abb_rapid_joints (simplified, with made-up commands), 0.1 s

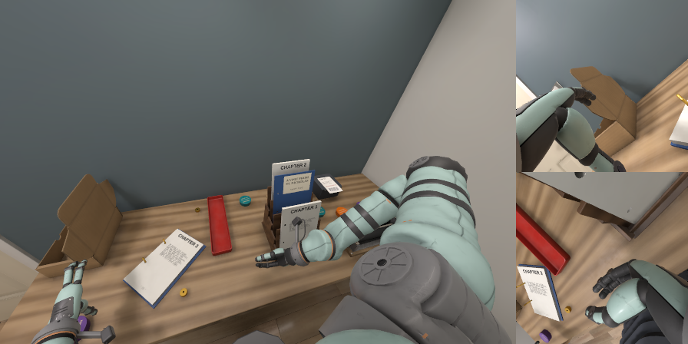R joints 39 94 -93 136 -43 -15 -88, 294 -227 107, 49 87 -10, 8 -15 -99, 21, tips 12 23 104, 20 56 105, 5 56 105. L joints 6 27 -25 113 -15 -43 63, 501 185 101, 64 -6 -77, -76 7 -64, 81, tips 13 26 95, 18 -104 95, 3 -104 96. Torso joints 282. Base. Camera 108 -54 644, 62 -49 -61, -59 -81 5
T_ROB_R: MoveAbsJ [39.1,94.2,-93.5,136.0,-42.6,-14.8,-87.9], v10, fine, tool0;
T_ROB_R: g_MoveTo 20.6;
T_ROB_R: Set_thumb [12.4,22.6,104.0];
T_ROB_R: Set_index [20.1,55.6,105.4];
T_ROB_R: Set_middle [5.5,56.0,105.3];
T_ROB_L: MoveAbsJ [6.0,27.5,-25.2,113.3,-14.9,-43.3,63.5], v10, fine, tool0;
T_ROB_L: g_MoveTo 80.6;
T_ROB_L: Set_thumb [13.2,25.5,94.7];
T_ROB_L: Set_index [17.6,-103.9,94.8];
T_ROB_L: Set_middle [3.2,-104.4,96.0];
Set_torso [282.4];
Set_base [0.0,0.0,0.0];

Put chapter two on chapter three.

T_ROB_R: MoveAbsJ [21.2,98.2,-76.8,135.1,-72.6,-12.1,-65.2], v800, fine, tool0;
T_ROB_R: g_MoveTo 20.8;
T_ROB_R: Set_thumb [12.3,22.6,104.0];
T_ROB_R: Set_index [20.1,56.4,105.5];
T_ROB_R: Set_middle [5.5,55.9,105.8];
T_ROB_L: MoveAbsJ [6.1,27.4,-25.3,113.2,-15.0,-43.4,63.5], v10, fine, tool0;
T_ROB_L: Set_thumb [13.2,25.7,94.6];
T_ROB_L: Set_index [17.7,-103.4,95.4];
T_ROB_L: Set_middle [3.2,-104.4,95.9];
Set_base [-0.1,0.1,0.0];
